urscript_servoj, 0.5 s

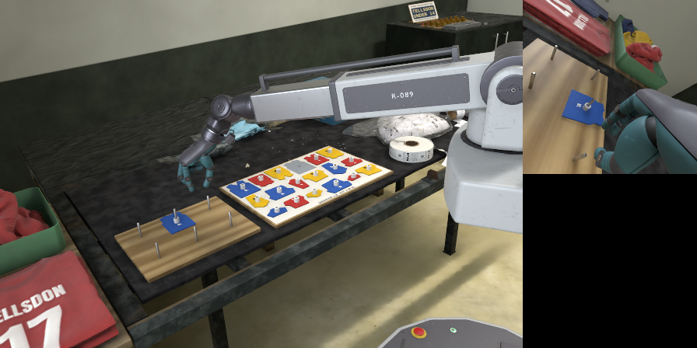R joints 0 80 194 29 -55 -53, 787 88 95, 0 -1 -100, 75 66 -1, 27, tips 15 27 122, 24 68 123, 6 69 122, -9 31 78, -18 32 70. Torso joints 649. Base. Camera 84 985 662, 43 -79 -44, -89 -45 -8
servoj([-0.0045, 1.4033, 0.194, 0.5026, -0.9562, -0.9228])
rq_move(181)
set_thumb([0.015, 0.027, 0.122])
set_index([0.024, 0.068, 0.123])
set_middle([0.006, 0.069, 0.122])
set_ring([-0.009, 0.031, 0.078])
set_little([-0.018, 0.032, 0.070])
set_torso([0.649])
set_base([0.000, 0.000, 0.0000])

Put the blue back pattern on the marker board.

servoj([-0.1215, 1.3916, 0.229, 0.4547, -0.8865, -0.7993])
rq_move(180)
set_middle([0.006, 0.069, 0.123])
set_ring([-0.009, 0.032, 0.077])
set_base([0.000, 0.000, 0.0006])
